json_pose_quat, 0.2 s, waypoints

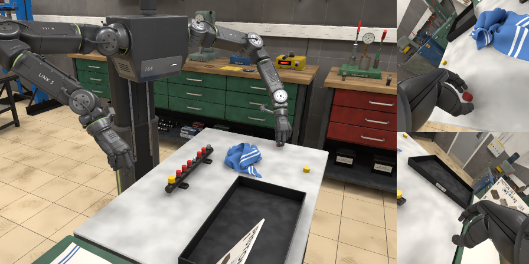R 402 -362 176, -1 -1 -100, 97 25 -1, 31, tips 13 18 105, 20 61 105, 5 61 106, -8 34 55, -18 33 50. L 424 411 20, 0 0 -100, -76 65 0, 30, tips 13 -18 105, 20 -60 105, 5 -61 106, -8 -34 55, -18 -33 50. Base. Camera 1074 -710 603, -66 63 -40, 69 73 1
{"right": {"position": [0.402, -0.362, 0.176], "rotation": [0.000, -0.613, -0.790, 0.004], "gripper": 0.031, "thumb": [0.013, 0.018, 0.105], "index": [0.020, 0.061, 0.105], "middle": [0.005, 0.061, 0.106], "ring": [-0.008, 0.034, 0.055], "little": [-0.018, 0.033, 0.050]}, "left": {"position": [0.424, 0.411, 0.020], "rotation": [0.002, 0.420, -0.908, -0.001], "gripper": 0.030, "thumb": [0.013, -0.018, 0.105], "index": [0.020, -0.060, 0.105], "middle": [0.005, -0.061, 0.106], "ring": [-0.008, -0.034, 0.055], "little": [-0.018, -0.033, 0.050]}, "base": [0.000, 0.000, 0.000]}

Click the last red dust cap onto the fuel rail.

{"right": {"position": [0.402, -0.361, 0.176]}, "left": {"position": [0.423, 0.411, 0.017], "rotation": [0.000, 0.420, -0.907, -0.002], "little": [-0.017, -0.033, 0.049]}}
